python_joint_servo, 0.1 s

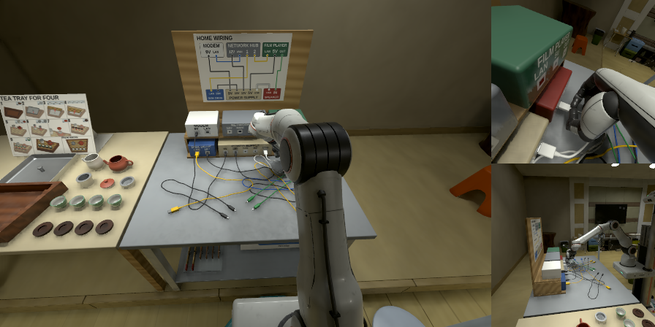R joints -7 34 86 -67 69 110, 759 -65 31, 31 -1 -95, -1 -100 0, 0, tips 23 56 154, 26 77 157, 9 62 95, -14 57 85, -30 57 77. Torso joints 378. Base. Head -2 42. Camera 24 154 651, 74 -3 -67, -3 -100 0
arm.servo_j([-0.116, 0.586, 1.501, -1.161, 1.201, 1.914])
arm.gripper.move(0.000)
arm.move_thumb(0.023, 0.056, 0.154)
arm.move_index(0.026, 0.077, 0.157)
arm.move_middle(0.009, 0.062, 0.095)
arm.move_ring(-0.014, 0.057, 0.085)
arm.move_little(-0.030, 0.057, 0.077)
torso.move(0.378)
base.move(0.000, 0.000, 0.000)
head.move(-0.034, 0.732)

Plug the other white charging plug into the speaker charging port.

arm.servo_j([-0.116, 0.604, 1.472, -1.159, 1.208, 1.899])
arm.move_thumb(0.025, 0.063, 0.151)
arm.move_index(0.027, 0.069, 0.153)
arm.move_middle(0.009, 0.062, 0.091)
arm.move_ring(-0.014, 0.058, 0.082)
arm.move_little(-0.030, 0.058, 0.074)
